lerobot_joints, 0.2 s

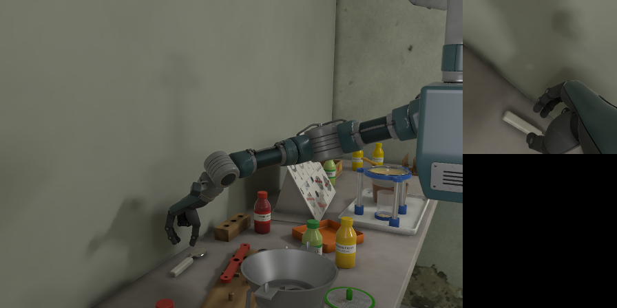R joints 71 9 -86 69 40 -65 64, 663 90 82, -1 0 -100, 100 9 -1, 32, tips 15 24 124, 23 71 125, 6 70 125, -10 40 66, -22 39 59. Torso joints 731. Base. Camera 14 1013 540, 47 -86 -20, -88 -48 -1
{"j1.pos": 71.4, "j2.pos": 8.9, "j3.pos": -85.8, "j4.pos": 68.6, "j5.pos": 39.6, "j6.pos": -65.2, "j7.pos": 63.5, "grip.pos": 33, "thumb_x.pos": 14.8, "thumb_y.pos": 23.6, "thumb_z.pos": 124.3, "index_x.pos": 23.5, "index_y.pos": 70.5, "index_z.pos": 125.0, "middle_x.pos": 6.2, "middle_y.pos": 70.0, "middle_z.pos": 125.4, "ring_x.pos": -9.8, "ring_y.pos": 40.4, "ring_z.pos": 66.0, "little_x.pos": -21.5, "little_y.pos": 39.2, "little_z.pos": 59.3, "t1.pos": 731.3, "forward.pos": 0.0, "left.pos": 0.0, "turn_left.pos": 0.0}

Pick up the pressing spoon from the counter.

{"j1.pos": 70.3, "j2.pos": 7.1, "j3.pos": -86.1, "j4.pos": 65.0, "j5.pos": 38.8, "j6.pos": -63.1, "j7.pos": 62.7, "grip.pos": 33, "thumb_x.pos": 14.7, "thumb_y.pos": 23.4, "thumb_z.pos": 124.3, "index_x.pos": 23.5, "index_y.pos": 70.6, "index_z.pos": 124.9, "middle_x.pos": 6.2, "middle_y.pos": 70.2, "middle_z.pos": 125.5, "ring_x.pos": -10.6, "ring_y.pos": 40.5, "ring_z.pos": 66.1, "little_x.pos": -21.3, "little_y.pos": 39.3, "little_z.pos": 59.3, "t1.pos": 731.3, "forward.pos": -0.1, "left.pos": -0.1, "turn_left.pos": 0.0}
